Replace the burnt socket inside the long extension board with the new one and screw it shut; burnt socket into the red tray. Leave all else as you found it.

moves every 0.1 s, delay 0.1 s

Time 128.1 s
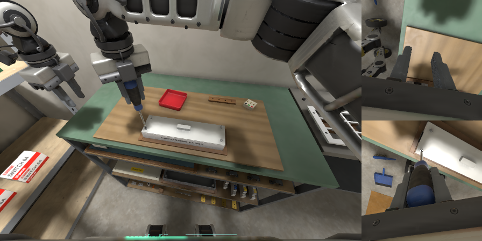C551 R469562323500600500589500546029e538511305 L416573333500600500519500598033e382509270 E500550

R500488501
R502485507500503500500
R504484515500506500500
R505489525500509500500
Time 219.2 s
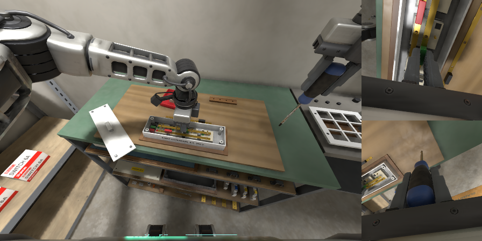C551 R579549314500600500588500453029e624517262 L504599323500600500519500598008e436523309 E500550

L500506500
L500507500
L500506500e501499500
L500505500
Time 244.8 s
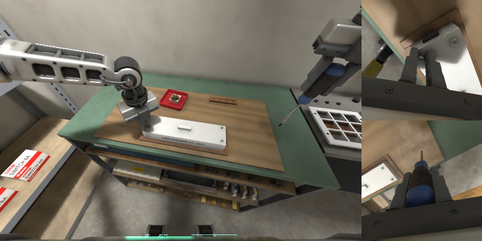C551 R579549314500600500588500453029e624517262 L468598324499600500582500557014e406521298 E500550

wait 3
R496500501500501500500 L500496500
R488501502500503500500 L500489500
R476503505500505500500 L496479501500499500500
R462505508500508500500 L490470502500496500500
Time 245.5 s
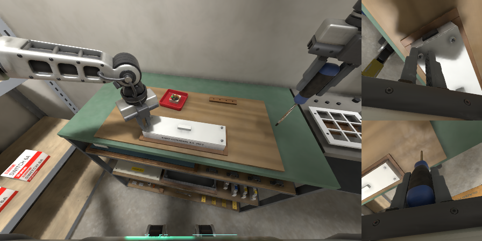C551 R574550315500600500586500449029e622516266 L468594325499600500582500558014e404519297 E500550

R452505510500510500500 L480470503500492500504
R448506511500511500500 L468479505500486500500
R449506511500512500500e471488534 L460486507500483500504
R450506511500512500500e469488531 L457488507500482500500e476495477
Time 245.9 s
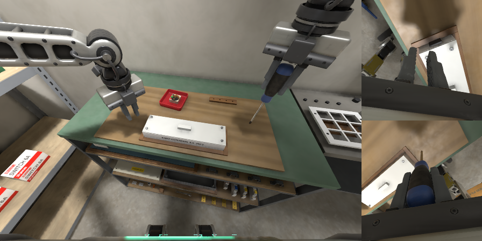C551 R553553320500600500577500436029e612511281 L456583327500600501570500572022e396515289 E500550

R458505509501509501500e472492526 L457488507500482500503
R470504506500506501500e480495517 L458489507500482500500
R484502503500504501500e488497509 L458489507499482500504
R494500501 L457489507499482500500
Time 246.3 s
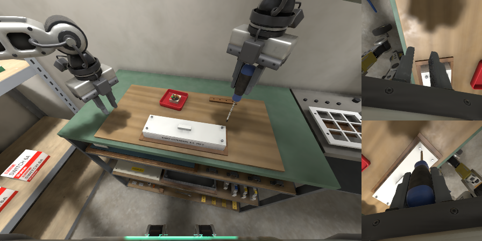C551 R539554323500600500570500428029e602508289 L437578330500600500548500588029e387514279 E500550

L458489507500483500503
L460489507500483500500
L466491506500486501500
L476494505500490501500
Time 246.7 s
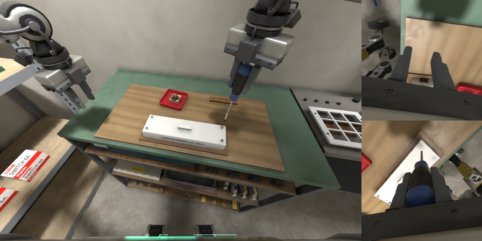C551 R539554323499600500569500428029e602508289 L420574333500600500525500597032e382515272 E500550

L487496503500494500500
hold
hold
hold
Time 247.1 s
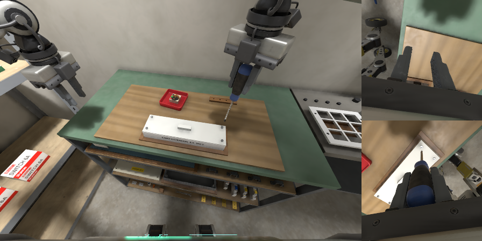C551 R539554323499600500570500428029e602508289 L417573333500600500520500598032e381516271 E500550

hold
R500509501
R500518501
R501519500
R500514500500501500500
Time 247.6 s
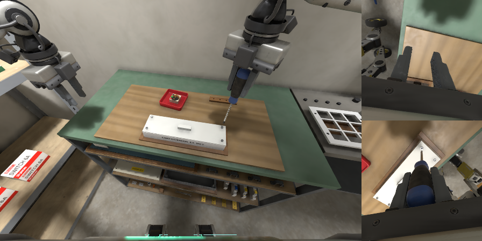C551 R539559323500600500570500428029e603511290 L417573333500600500520500598032e381516271 E500550

R500511500500508499500
R500509500500518499500
R500505500500534500500
R499504500500548500500
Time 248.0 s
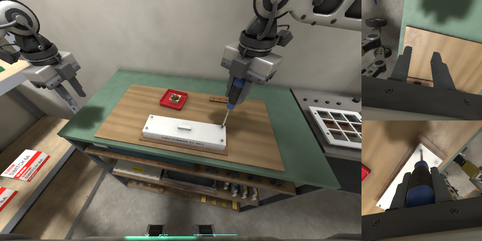C551 R539563323500600500554500416029e603512290 L417573334500600500520500598032e381516271 E500550

R499504500500555500500e501494498
R499503500500556501500e500493498
R500503500500556501500
R500503500500556501500
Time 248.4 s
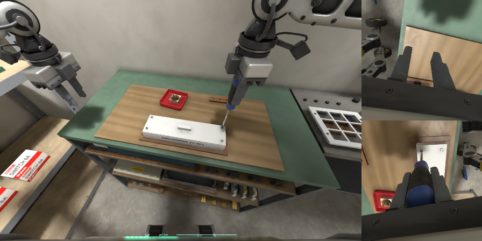C551 R539564323500600500478500403029e602510290 L417573334500600500520500598032e381516271 E500550

R499503501500556500500
R499503501500556500500e499493498
R499503501500556501500
R500503501501556501500
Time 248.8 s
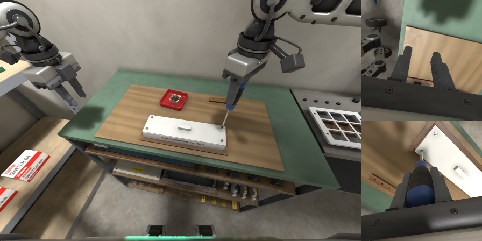C551 R539563323500600500413500451029e602507289 L417573334500600500520500598032e381516271 E500550

R499503501501556500500
R499503501500556500500e499492498
R500503501500556501500
R500503501501556501500
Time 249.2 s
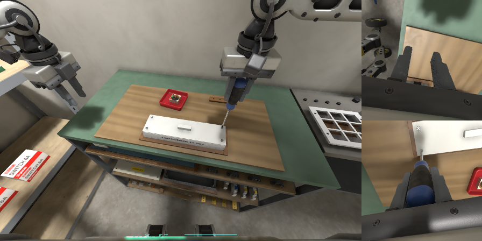C551 R539564324501600500405501531029e601504288 L417573334500600500520500598032e381516271 E500550

R500503501501556500500
R500503501500552500500e498492498
R500503501500533501500
R500503501501513501500
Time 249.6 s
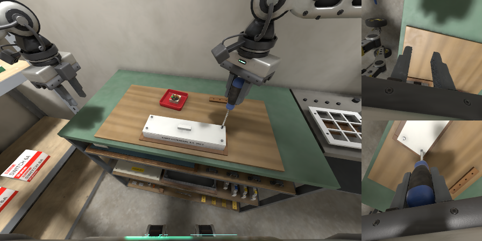C551 R539564324500600500453500588029e601501287 L417573334500600500520500598032e381516271 E500550

hold
hold
R500500501500508500500
R500497500500511500500
